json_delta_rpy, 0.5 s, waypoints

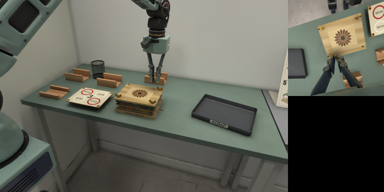R 600 -174 121, 0 0 -100, -9 100 0, 11. Base. Camera -114 -443 478, 79 35 -51, 41 -91 1

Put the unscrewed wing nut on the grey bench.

{"arm": {"position": {"x": 10.7, "y": -90.5, "z": -15.0}, "rotation": {"roll": -0.3, "pitch": -0.2, "yaw": -21.4}, "grip": 0.00}, "base": {"forward": -0.4, "left": 0.2, "turn_left": 0.0}}
